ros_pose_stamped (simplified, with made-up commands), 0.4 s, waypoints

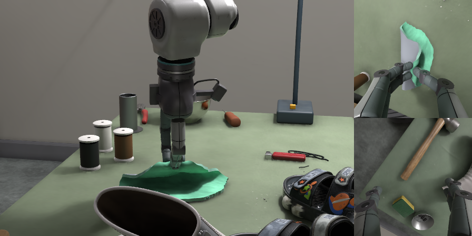R 677 34 144, 0 0 -100, 0 100 0, 126, tips 0 -75 146, 12 74 147, -12 74 147. L 320 577 62, -13 6 -99, 89 -43 -14, 0, tips 0 8 143, 12 -8 145, -12 -9 145. Camera 1051 92 367, -80 54 -26, 56 83 0
right_pose: {position: {x: 0.6769, y: 0.0344, z: 0.1443}, orientation: {x: 0.000, y: -1.000, z: 0.001, w: 0.001}}
right_gripper: {position: 0.1261}
right_thumb: {thumb_x: 0.0000, thumb_y: -0.0749, thumb_z: 0.1456}
right_index: {index_x: 0.0115, index_y: 0.0736, index_z: 0.1467}
right_middle: {middle_x: -0.0115, middle_y: 0.0736, middle_z: 0.1467}
left_pose: {position: {x: 0.3197, y: 0.5773, z: 0.0619}, orientation: {x: -0.846, y: -0.529, z: 0.037, w: 0.060}}
left_gripper: {position: 0.0000}
left_thumb: {thumb_x: 0.0000, thumb_y: 0.0084, thumb_z: 0.1434}
left_index: {index_x: 0.0115, index_y: -0.0079, index_z: 0.1452}
left_middle: {middle_x: -0.0115, middle_y: -0.0087, middle_z: 0.1452}

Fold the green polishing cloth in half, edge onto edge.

right_pose: {position: {x: 0.6772, y: 0.0344, z: 0.1441}, orientation: {x: -0.001, y: -1.000, z: 0.001, w: 0.001}}
left_pose: {position: {x: 0.3365, y: 0.5688, z: 0.0400}, orientation: {x: -0.844, y: -0.529, z: 0.043, w: 0.074}}
left_thumb: {thumb_x: 0.0000, thumb_y: 0.0036, thumb_z: 0.1414}
left_index: {index_x: 0.0115, index_y: -0.0032, index_z: 0.1434}
left_middle: {middle_x: -0.0115, middle_y: -0.0041, middle_z: 0.1431}
